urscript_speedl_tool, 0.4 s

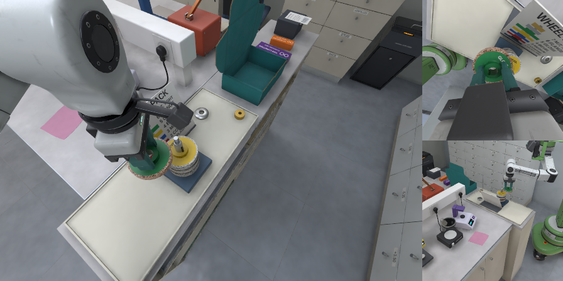R -126 308 147, 0 100 0, -8 0 100, 38. Base. Head 8 60. Camera 521, 0 87 50, 100 0 0

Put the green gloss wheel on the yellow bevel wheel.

speedl(in_tool([-0.029, 0.013, -0.041, 0.02, 0.01, -0.77]), a=5)
rq_move(175)
set_base([0.000, 0.000, 0.000])
set_head([0.00, 0.00])
